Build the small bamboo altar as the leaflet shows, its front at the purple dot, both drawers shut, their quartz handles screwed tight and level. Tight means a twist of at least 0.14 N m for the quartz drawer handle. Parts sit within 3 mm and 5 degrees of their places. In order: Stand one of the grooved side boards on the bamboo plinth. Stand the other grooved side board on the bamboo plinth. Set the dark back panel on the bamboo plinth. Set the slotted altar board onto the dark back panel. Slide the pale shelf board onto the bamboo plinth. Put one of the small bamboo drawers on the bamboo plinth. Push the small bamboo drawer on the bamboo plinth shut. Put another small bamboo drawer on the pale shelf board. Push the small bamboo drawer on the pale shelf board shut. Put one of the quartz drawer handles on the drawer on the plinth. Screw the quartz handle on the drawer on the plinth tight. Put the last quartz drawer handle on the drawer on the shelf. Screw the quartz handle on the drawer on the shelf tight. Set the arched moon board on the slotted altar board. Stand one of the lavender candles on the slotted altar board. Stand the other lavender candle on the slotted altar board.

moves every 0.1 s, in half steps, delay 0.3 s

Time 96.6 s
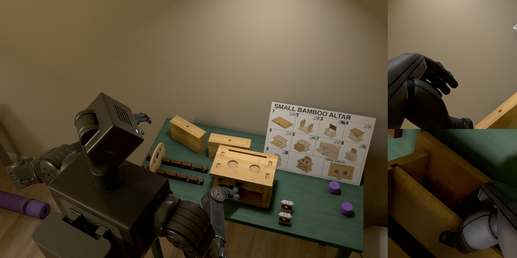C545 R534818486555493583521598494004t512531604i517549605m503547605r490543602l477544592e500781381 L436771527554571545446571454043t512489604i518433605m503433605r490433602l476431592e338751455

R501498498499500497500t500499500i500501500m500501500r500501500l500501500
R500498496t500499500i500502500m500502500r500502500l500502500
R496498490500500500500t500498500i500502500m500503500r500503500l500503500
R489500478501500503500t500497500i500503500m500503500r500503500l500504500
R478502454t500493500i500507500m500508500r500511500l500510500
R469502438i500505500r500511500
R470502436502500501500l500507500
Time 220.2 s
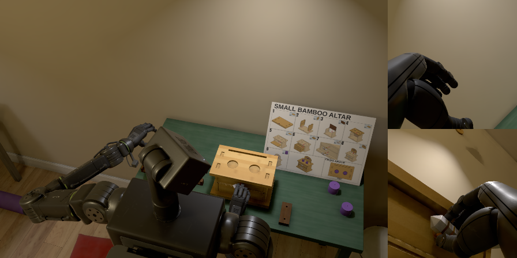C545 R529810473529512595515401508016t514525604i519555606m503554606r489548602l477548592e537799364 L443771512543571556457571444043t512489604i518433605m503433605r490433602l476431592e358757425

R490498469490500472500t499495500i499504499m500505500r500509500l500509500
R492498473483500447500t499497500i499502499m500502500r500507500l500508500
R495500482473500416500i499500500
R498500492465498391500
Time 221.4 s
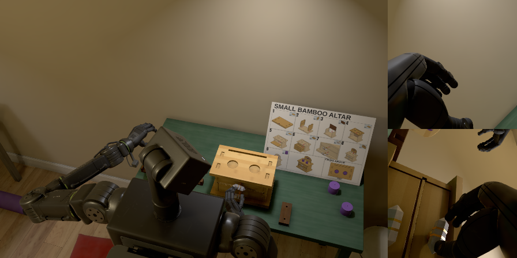C545 R526810467542503591411478541027t513519604i518559605m503559605r489560602l477561592e546794347 L443771512543571556457571444043t512489604i518433605m503433605r490433602l476431592e358757425

R505500496460502378500e436516512
R506500499460502378500
R504500498460502378500e465514534
R505500503466502397500
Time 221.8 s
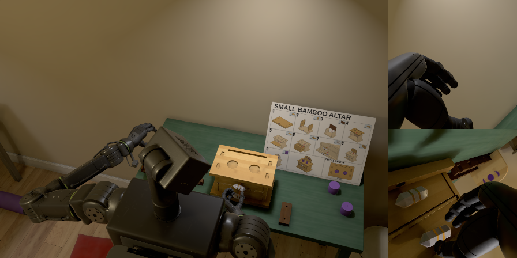C545 R526810467539493592425555536027t513519604i518559605m503559605r489560602l477561592e537796346 L443771512543571556457571444043t512489604i518433605m503433605r490433602l476431592e358757425

R508498513477502428500e501510544
R509500523487502462500e511510544
R510500528494502484500m500499500r500499500
R509500523t500506500i500494500m500493500r500494500l500494500
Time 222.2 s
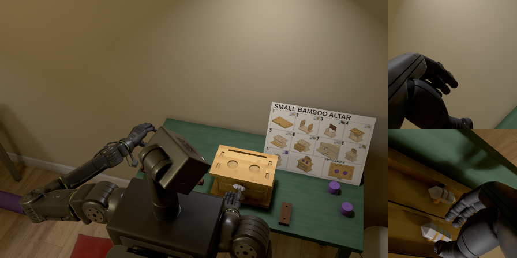C545 R527810468532488594485597518027t513519604i518559605m503559605r489560602l477561592e532798352 L443771512543571556457571444043t512489604i518433605m503433605r490433602l476431592e358757425

R506498516502500501500t500511500i500489500m500489500r500490500l500490500
Rt500509498i500496499m500498499r500494500l500494500
R502498501501500506500t499500500i500499500m500498500r500498500
R503498499503500509500t500510497i499493498m500496498r500495500l500496500
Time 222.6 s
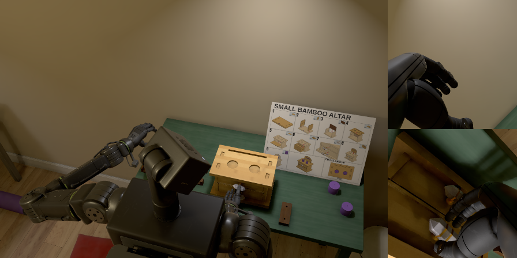C545 R528810472532488594492599515021t513522604i518556605m503556606r489556602l477558592e534799358 L443771512543571556457570444043t512489604i518433605m503433605r490433602l476431592e358757425

R500500500505500518500t502521492i499486495m500492497l500495500
R500500500513498541500t504531486i499481493m500490496
R498500499524498575500i499483493r501495498
R499498497534500603500r501494498l500499500e524490468
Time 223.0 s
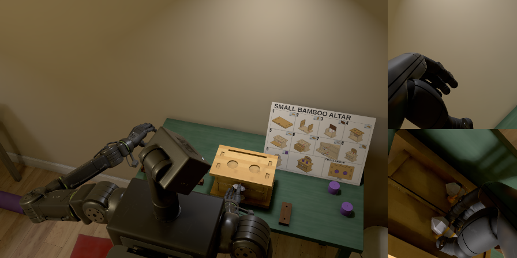C545 R528810473533488594487598517014t513526604i518553605m503552605r489549603l477550592e534799358 L443771512543571556457571444043t512489604i518433605m503433605r490433602l476431592e358757425

R501498498537500615500r501495498
R501498498538500618500
R501498498539500619500
R502498497538500621500
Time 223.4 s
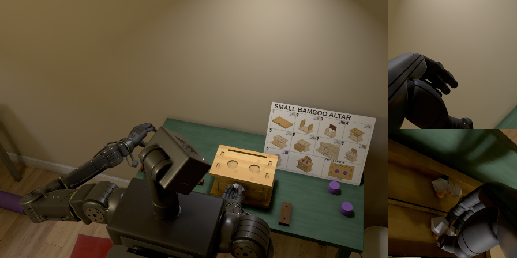C545 R528810473538491592439573532012t513526604i517552605m503551605r489547602l477548592e538798354 L443771512543571556457571444043t512489604i518433605m503433605r490433602l476431592e358757425

R504498498538500621500
R504498498539500619500
R504500498539500619500e530496528
R504500498538500618500
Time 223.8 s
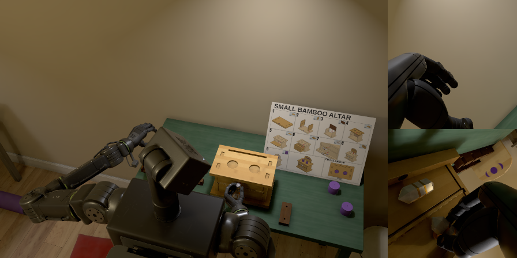C545 R528810473542499591410514541012t513527604i517552605m503551605r490547602l477548592e546795352 L443771512543571556457571444043t512489604i518433605m503433605r490433602l476431592e358757425

R505500496538500618500
R505500496538500618500
R504502498539500619500
R504502498539500619500t501528486i500482493m501491496
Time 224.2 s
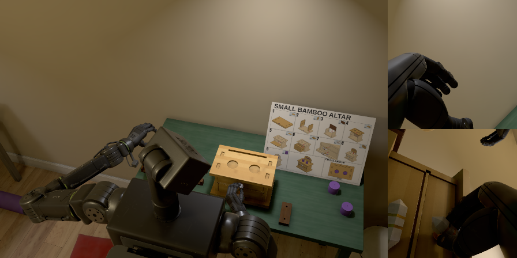C545 R528810473539508592427442536012t514527604i517553605m503551605r490547602l477548592e548796357 L443771512543571556457571444043t512489604i518433605m503433605r490433602l476431592e358757425

R501502498538500618500e440518534
R501502498530500594500
R501502498516502555500
hold
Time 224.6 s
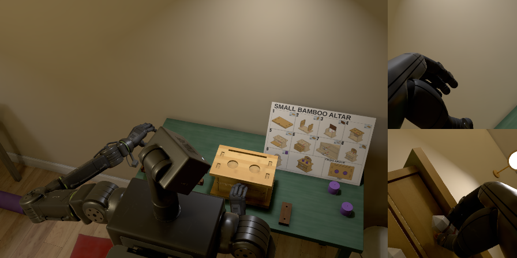C545 R529810473530512595496401514012t514528604i517553605m503552605r490547602l477548592e540799363 L443771512543571556457571444043t512489604i518433605m503433605r490433602l476431592e358757425

R501502498501500506500
hold
hold
R501500498500500500500
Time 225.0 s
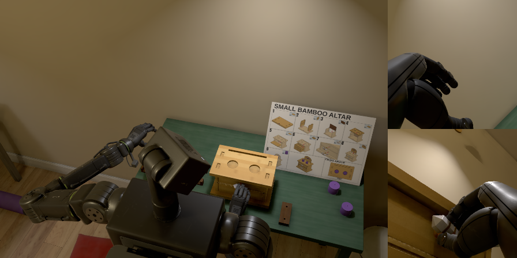C545 R529810473528512595520402506012t514528604i517553605m503552605r490547602l477548592e536800365 L443771512543571556457571444043t512489604i518433605m503433605r490433602l476431592e358757425

hold
Rt500527487m501490496
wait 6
R501500498497500493500t499519493i500487496m501493497r500498499
R501502498495500489500t500505499i500497500m500498500r500499500
R499502497493500485500t500499500i500501500m500501500r500501500l500501500
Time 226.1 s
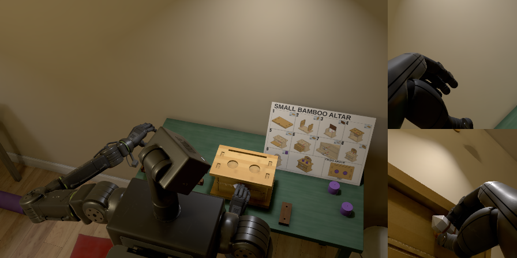C545 R529810473528511595520402506012t514528604i517553605m503552605r490547602l477548592e536800365 L443771512543571556457571444043t512489604i518433605m503433605r490433602l476431592e358757425

R499502494494500484500t500499500i500501500m500501500r500502500l500502500
R495500487495500487500t499498499i500501499m500502499r500503500l500503500
R493500478496500485500t499497499i500501499m500502499r500503500l500503500
R492500470493500478500t499494500i500504499m500506499r500508500l500507500
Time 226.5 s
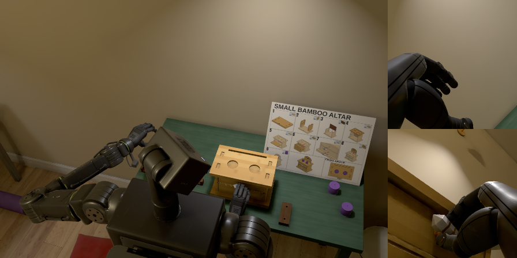C545 R529810472529512595511401509017t515526604i517557606m503554606r489548602l477549592e537800364 L443771512543571556457571444043t512489604i518433605m503433605r490433602l476431592e358757425

R490500469489500463500i501504500m500505500r500509500l500508500
R494498477479500432500t499496501i501503500r500508500l500508500
R495500487469500404500i501499500l500505500
R499500494463498385500l500503500
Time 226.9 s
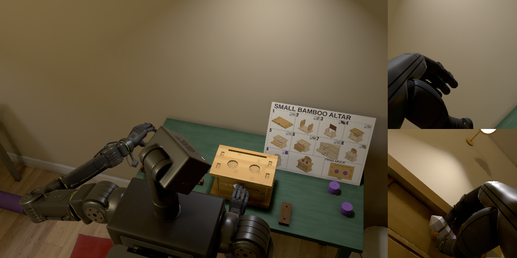C545 R527810468531512594499401513026t514521604i517560605m503559605r489555602l477556592e539799359 L443771512543571556457571444043t512489604i518433605m503433605r490433602l476431592e358757425

R499500497462498379500e550476462
R499500497461498376500
R499500497461498376500
R499500497461498376500
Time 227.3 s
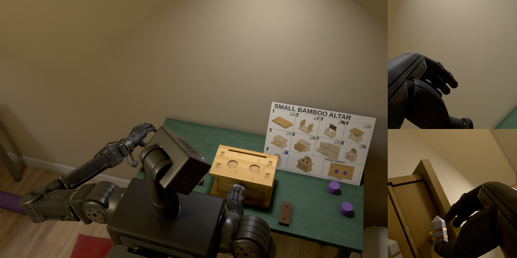C545 R526810467538510592441426532028t513519604i518560605m503560605r489560602l477561592e546795353 L443771512543571556457571444043t512489604i518433605m503433605r490433602l476431592e358757425

R502500497461500376500
R502500497461500376500
R504500498461500376500
R504500498460500378500e438516506
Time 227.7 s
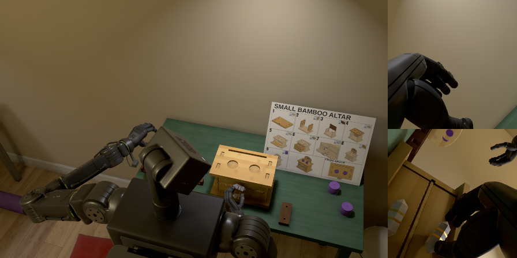C545 R526810467542500591409496542028t513519604i518559605m503560605r489560602l477561592e545794347 L443771512543571556457571444043t512489604i518433605m503433605r490433602l476431592e358757425

R505500496460502378500
R504500498460502378500
R504498501461502384500e474514538
R506498509470502409500
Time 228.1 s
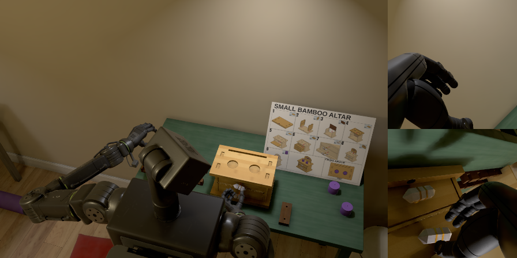C545 R526810467538491592435569533028t513519604i518559605m503560605r489560602l477561592e535796347 L443771512543571556457570444043t512489604i518433605m503433605r490433602l476431592e358757425

R509498518480502440500
R509500526490502472500e508508542
R509500526t500503500i500498500m500498500r500496500l500497500e517506536
R506500519t500508500i500492500m500492500r500494500l500492500
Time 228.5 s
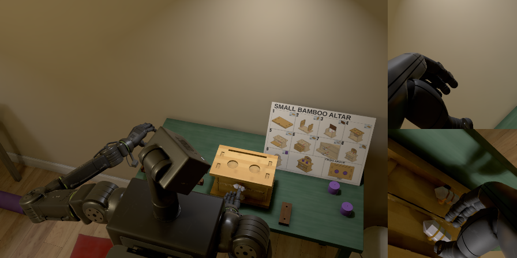C545 R527810469532488594487598517028t513519604i518559605m503560605r489560602l477561592e532798353 L443771512543571556457571444043t512489604i518433605m503433605r490433602l476431592e358757425

R505498511t500505500i500495500m500496500l500495500
R504498505502500504500t500509498i500496499m500498499r500496500l500496500
R502500501503500507500t501519493i499492497m500497498r500496500l500497500
R501500498504500512500t503529487i499485494m500493497
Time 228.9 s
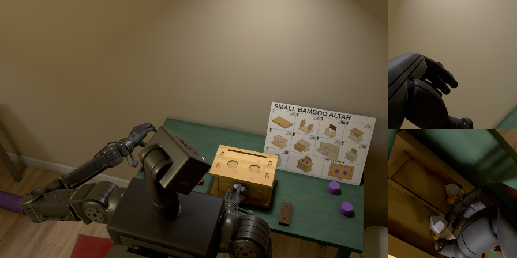C545 R528810473532488594492599515018t513524605i518554605m503554605r489555603l477555592e534799358 L443771512543571556457571444043t512489604i518433605m503433605r490433602l476431592e358757425

R501500498507500525500t503528487
R500502500518498556500i500484494m501494498
R498502499528498587500r500499500l500499500
R498500499535500609500
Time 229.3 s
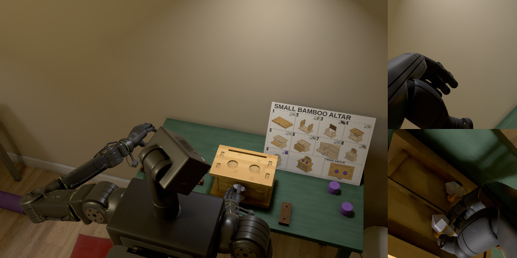C545 R529810473533488594481596519013t512528603i517554604m503553604r489551603l477552592e535799358 L443771512543571556457571444043t512489604i518433605m503433605r490433602l476431592e358757425

R498500499538500618500t506527487i498486495m500493498
R500500500538500621500m500492497r501496498
R501500498538500621500
R502498497538500621500
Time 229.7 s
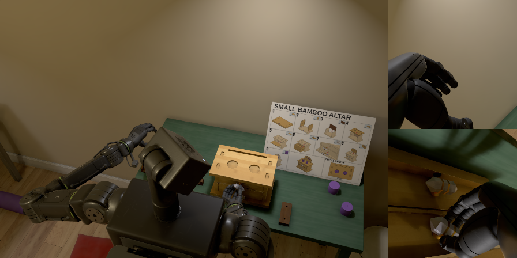C545 R528810473539492592435568534013t510528603i518552604m504553604r489551603l477552592e540797353 L443771512543571556457571444043t512489604i518433605m503433605r490433602l476431592e358757425

R502500497538500621500
R504500498538500621500e536494522
R504500498538500621500t507527487
R504500498538500621500
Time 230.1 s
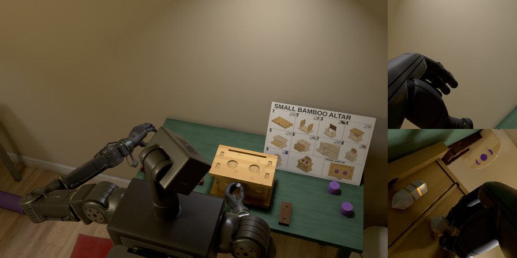C545 R528810473541502591410488541013t511528603i517553605m504553604r490549602l477552592e546795352 L443771512543571556457571444043t512489604i518433605m503433605r490433602l476431592e358757425

R504500498539502619500
R504502498539502619500
R504502498539502619500i500484494
R504500498538500621500e443518536
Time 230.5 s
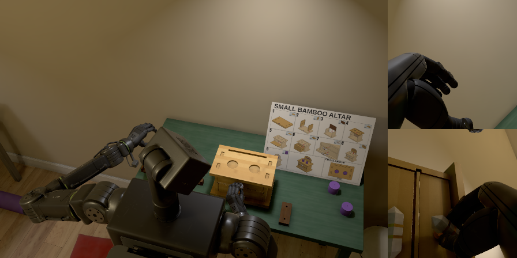C545 R528810473537510592444423531013t513528603i517554605m504553604r490549601l477552592e548796358 L443771512543571556457570444043t512489604i518433605m503433605r490433602l476431592e358757425

R502500497536500614500
R501500498525500580500
R501500498513502541500i499483494r499500500
hold
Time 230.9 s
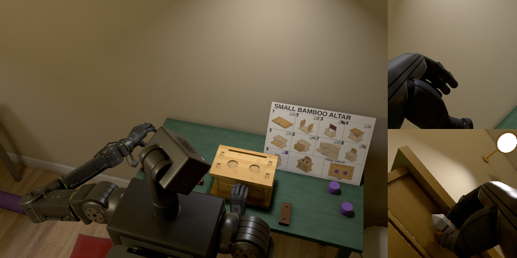C545 R529810473529512595510401510013t514528603i518554605m504553604r490548601l477552592e539799363 L443771512543571556457570444043t512489604i518433605m503433605r490433602l476431592e358757425

hold
Rt504526488r501498499
Rt503520492i500487496m500494498
R501500498498500496500t501507498i500496499m500498499r500499500
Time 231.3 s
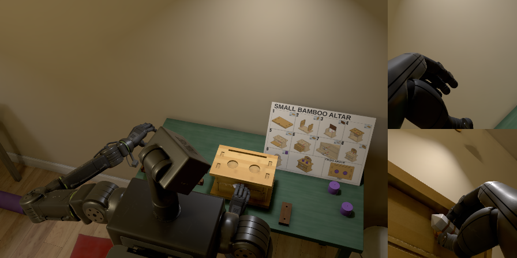C545 R528810473528512595520402506013t514528603i517554605m504553604r489548601l477552592e535800365 L443771512543571556457571444043t512489604i518433605m503433605r490433602l476431592e358757425

R501500498497500491500t500499500i500501500m500501500r499501500l500501500
R501500496496500485500t500499500r499502500l500502500
R500500493494500484500t500499500i500501500m500502500r500503500l500503500
R499500484495500487500t500498500i500502500m500503500r500504500l500503500
R494498477496500485500t500496500i500503500m500504500r500504500l500504500
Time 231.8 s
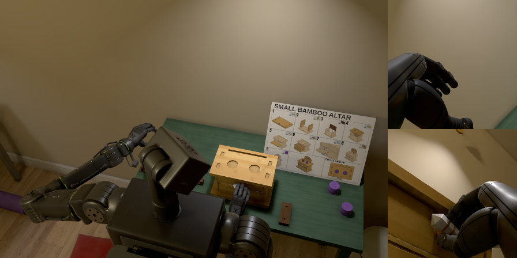C545 R528810473529512595514401508017t514526604i518556605m504554604r489549601l477553592e536800364 L443771512543571556457571444043t512489604i518433605m503433605r490433602l476431592e358757425

R492498470493500478500t500497500i499503500m500502500
R492498470489500463500t500497500i500502500r500503501l500503500
R493500478479500432500t499497500i500499500r500506501l500505500e541486468
R495500487469500404500m500501501
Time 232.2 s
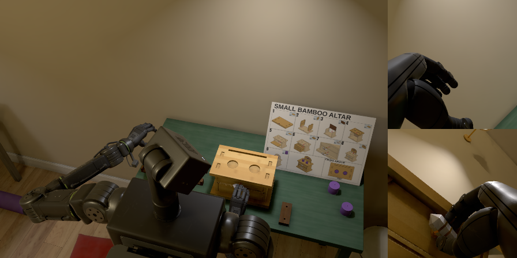C545 R527810469531512594502401512023t514523604i517560605m504558604r489553601l477557592e537799361 L443771512543571556457571444043t512489604i518433605m503433605r490433602l476431592e358757425

R497500493464498386500i500499500
R501500496462498379500r500502500
R499500497461498376500t500499501
R499500497461500376500
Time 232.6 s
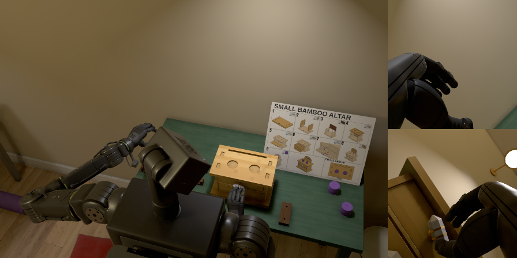C545 R526810467537510592449420530026t513520604i517559605m504559605r489559602l477562592e545796355 L443771512543571556457571444043t512489604i518433605m503433605r490433602l476431592e358757425

R501500498461500376500
R501500498461498376500
R502500497460498375500
R502502497460500378500
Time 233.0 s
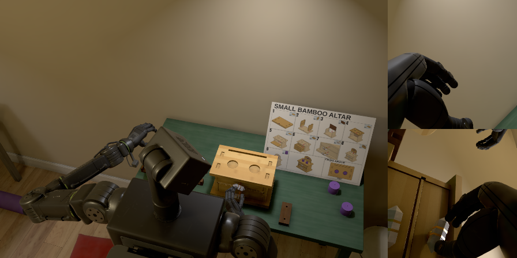C545 R526810467542501591410486542027t513519605i517559605m504559605r489560602l477562592e547794348 L443771512543571556457571444043t512489604i518433605m503433605r490433602l476431592e358757425

R505500496460502378500e433516505
R505500496460502378500
R504500498460502378500
R504500501461502384500e474514538
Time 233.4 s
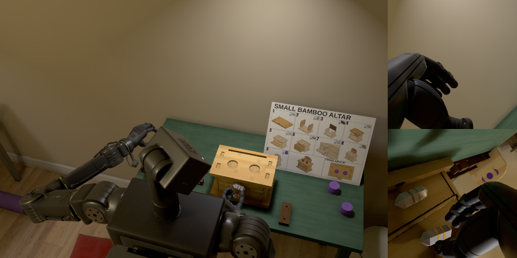C545 R526810467539493592424553537027t513519605i517559605m504559605r489560602l477562592e538795346 L443771512543571556457571444043t512489604i518433605m503433605r490433602l476431592e358757425

R506498509470502409500
R509496518480502440500
R509498526490500472500
R509500526t500504500i500497500m499497500r500497500l500498500e515506535
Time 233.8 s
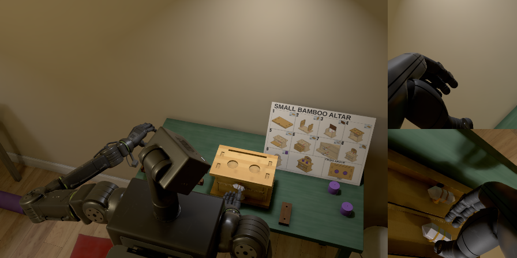C545 R527810467533488594480596519027t513519605i517559605m504559605r489560602l477562592e532798352 L443771512543571556457571444043t512489604i518433605m503433605r490433602l476431592e358757425

R506500519t500506500i500495500m499495500r500495500l500496500e516504526
R507500512501500503500t500506500i500495500m500495500e513502516
R504500505502500504500t500505500i500495500m500495500r500495500l500495500e505500506
R502500501503500507500t500505500i500499500m500495500r500495500l500495500e503500502
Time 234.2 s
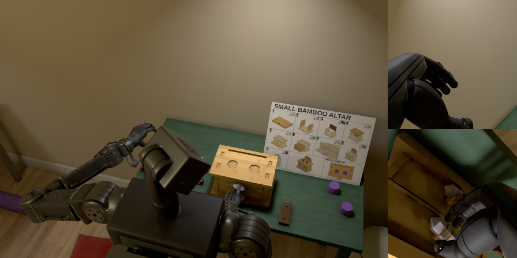C545 R528810472531488594492599515021t513522605i517556605m503556605r489557602l477560592e534799358 L443771512543571556457570444043t512489604i518433605m503433605r490433602l476431592e358757425

R501498498504500512500t500500499m500495500r500495500l500494500
R501498498507500525500t500507498i500495499m500499499r500494500l500493500
R500498500518500556500t501519493i500489497m500496498
R498498499529500588500t503530487i499484494m501493496
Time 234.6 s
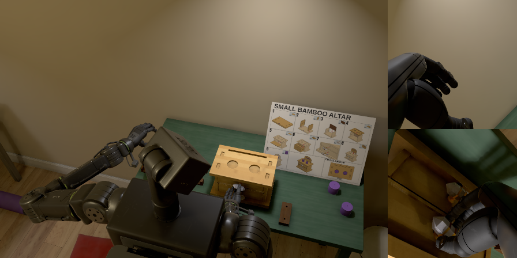C545 R528810473532488594488598516016t513525605i517555606m503552606r489551602l477554592e535799358 L443771512543571556457571444043t512489604i518433605m503433605r490433602l476431592e358757425

R499498497537500613500t504533484i499483493m501491496r501495498
R499498497540500622500
R501498498539500624500t504531485r501495498
R501498498539500624500m500491496
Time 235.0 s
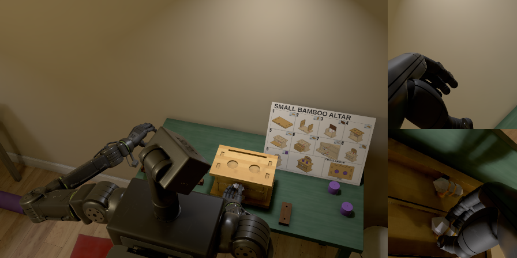C545 R528810473538491592439573532012t513527604i517552605m504552605r489548602l477549592e538798355 L443771512543571556457571444043t512489604i518433605m503433605r490433602l476431592e358757425

R502498497540500622500
R502498497540500622500
R504498498540500622500e532494524
R504498498539500624500
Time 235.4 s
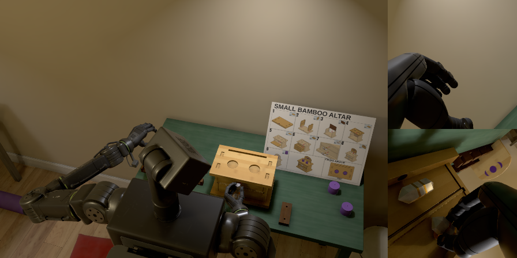C545 R528810473542500591409503542012t513527604i517553605m504552605r489547602l477549592e545796352 L443771512543571556457571444043t512489604i518433605m503433605r490433602l476431592e358757425

R505500496539500624500
R504500498540502622500
R502500497540502622500e460520541
R502502497539502619500
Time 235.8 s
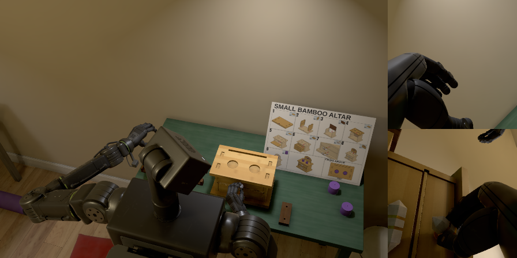C545 R529810473538509592436431533012t514527604i517553605m504552605r489547602l477549592e548795356 L443771512543571556457570444043t512489604i518433605m503433605r490433602l476431592e358757425

R501502498534500603500
R501502498527500581500
R501502498518500558500
R502502497513500545500t506530486m500489496r501492497
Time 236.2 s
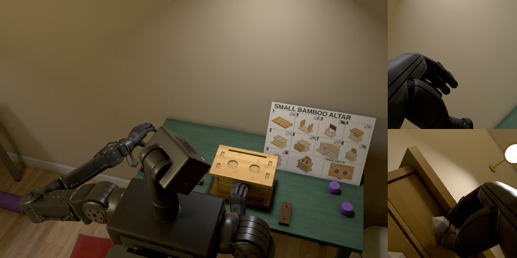C545 R529810473532512594491402515013t512528604i517553605m504553605r489549603l477549592e541799363 L443771512543571556457571444043t512489604i518433605m503433605r490433602l476431592e358757425

R502502497509500533500
R501502498506500526500
R501504498503500517500t509530486i499485495m500488495r502491496
hold
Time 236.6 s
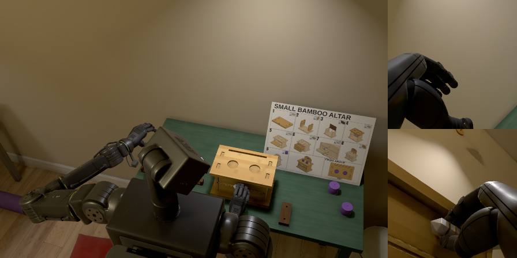C545 R529810473528511595523403505013t509527604i517551605m504554606r488552603l477549592e536800365 L443771512543571556457571444043t512489604i518433605m503433605r490433602l476431592e358757425

hold
Rt511531485i500487494r501490496
R501504498499500502500
R501500498500500500500
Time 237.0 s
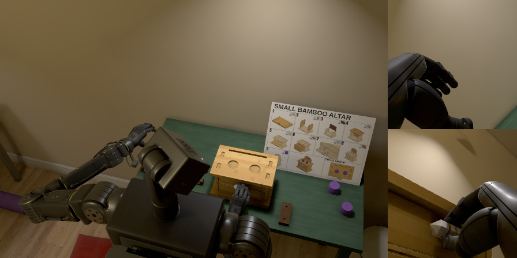C545 R529810473528511596527404503013t509527604i518551605m504554605r489552603l477549592e534800365 L443771512543571556457571444043t512489604i518433605m503433605r490433602l476431592e358757425

Rt512531485i499487495r501491496
R501500498
hold
R501500498500500500500t513531485r501492497
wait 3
R501500498500500500500t514531484
hold
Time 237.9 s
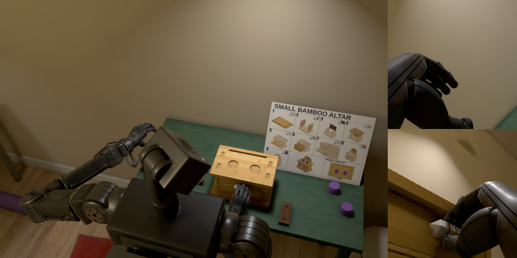C545 R529809473528511596526404503013t510527604i518551605m504554605r489552602l477549592e534800365 L443771512543571556457571444043t512489604i518433605m503433605r490433602l476431592e358757425

hold
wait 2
R501502498495500494500t509518493i499493497m500493497r501496498
R501504498491500482500t501502500i500499500m500499500r500499500
R499504497489500473500t500499500i500501500m500501500r500501500l500501500
